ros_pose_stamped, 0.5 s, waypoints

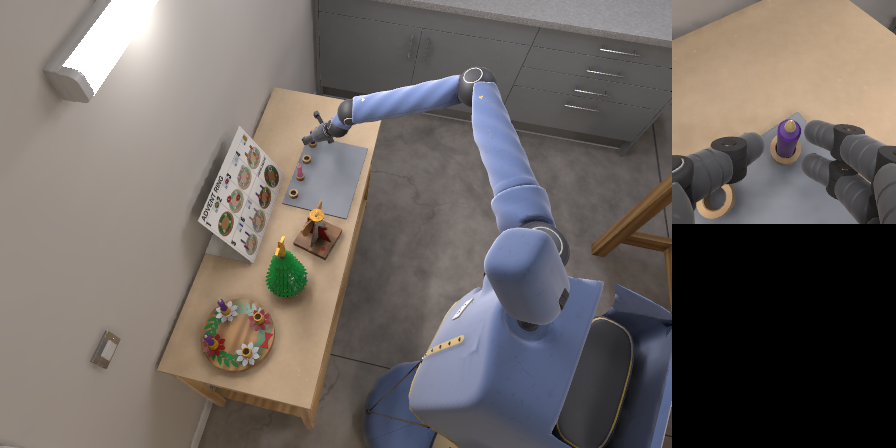R 961 -602 93, 58 -24 -78, -38 -92 0, 32, tips 0 -28 177, 15 26 178, -15 26 178. Base. Camera 244 424 1576, 25 -42 -87, -85 -52 1
pose: {position: {x: 0.9612, y: -0.6022, z: 0.0931}, orientation: {x: 0.926, y: -0.182, z: 0.324, w: 0.065}}
gripper: {position: 0.0318}
thumb: {thumb_x: 0.0000, thumb_y: -0.0281, thumb_z: 0.1768}
index: {index_x: 0.0152, index_y: 0.0261, index_z: 0.1784}
middle: {middle_x: -0.0152, middle_y: 0.0262, middle_z: 0.1778}
base: {forward: 0.0000, left: 0.0000, turn_left: 0.000}

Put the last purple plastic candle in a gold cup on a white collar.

pose: {position: {x: 0.9713, y: -0.6061, z: 0.0775}, orientation: {x: 0.925, y: -0.187, z: 0.326, w: 0.067}}
gripper: {position: 0.0317}
thumb: {thumb_x: 0.0000, thumb_y: -0.0282, thumb_z: 0.1768}
index: {index_x: 0.0152, index_y: 0.0262, index_z: 0.1783}
middle: {middle_x: -0.0152, middle_y: 0.0257, middle_z: 0.1778}
